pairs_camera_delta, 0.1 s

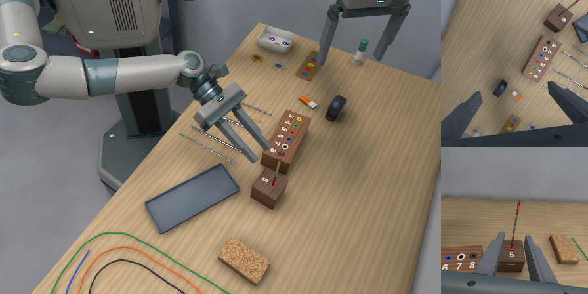R 92 10 805, 66 75 3, -67 60 -43, 39. L 300 -210 781, -1 58 82, -99 11 -9, 128. Camera 816, 1 -58 -82

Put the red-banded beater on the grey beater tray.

R: position x=+21 y=+16 z=-10 rotation rx=-0.5 ry=-0.3 rz=-0.3 | L: rotation rx=-0.1 ry=+0.0 rz=+0.0
